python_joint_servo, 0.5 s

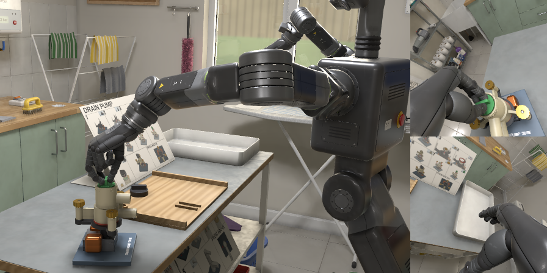R joints 97 51 -59 125 -102 106 -113, 392 -190 370, 0 0 -100, 100 0 0, 96, tips 15 -12 123, 21 106 124, 4 106 125, -13 107 122, -28 104 102. L joints 39 105 -51 110 59 -60 77, 354 594 187, 4 0 -100, -60 -80 -2, 2, tips 15 -38 124, 24 -53 126, 5 -56 125, -10 -43 56, -22 -42 51. Torso joints 367. Base. Camera -451 1282 539, 59 -77 -23, -79 -61 4
right.servo_j([1.685, 0.891, -1.027, 2.177, -1.783, 1.845, -1.975])
right.gripper.move(0.096)
right.move_thumb(0.015, -0.012, 0.123)
right.move_index(0.021, 0.106, 0.124)
right.move_middle(0.004, 0.106, 0.125)
right.move_ring(-0.013, 0.107, 0.122)
right.move_little(-0.028, 0.104, 0.102)
left.servo_j([0.684, 1.828, -0.883, 1.923, 1.034, -1.056, 1.348])
left.gripper.move(0.002)
left.move_thumb(0.015, -0.038, 0.124)
left.move_index(0.024, -0.053, 0.126)
left.move_middle(0.005, -0.056, 0.125)
left.move_ring(-0.010, -0.043, 0.056)
left.move_little(-0.022, -0.042, 0.051)
torso.move(0.367)
base.move(0.000, 0.000, 0.000)

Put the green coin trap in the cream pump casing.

left.servo_j([0.675, 1.819, -0.903, 1.922, 1.008, -1.038, 1.372])
left.gripper.move(0.000)
left.move_thumb(0.016, -0.049, 0.120)
left.move_index(0.022, -0.046, 0.123)
left.move_middle(0.005, -0.053, 0.123)
